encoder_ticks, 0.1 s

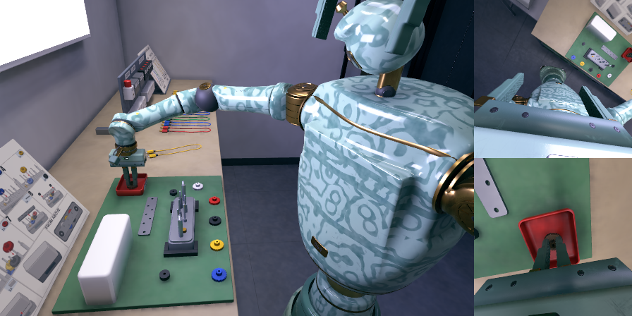R joints 89 58 -104 51 -103 84 78, 521 -556 37, 0 0 -100, 94 -35 0, 13. L joints 170 23 -101 82 -91 144 -173, 298 108 594, 17 0 -99, 0 -100 0, 110. Torso joints 330. Base. Camera 594 389 631, -40 -78 -48, -90 44 4
3061,2703,860,2624,872,3000,2934,13,3984,2304,893,2979,1018,3689,84,110,330,0,0,2048

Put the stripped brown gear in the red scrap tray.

3056,2695,861,2607,879,3005,2922,28,3984,2302,892,2976,1017,3690,82,110,330,0,0,2048
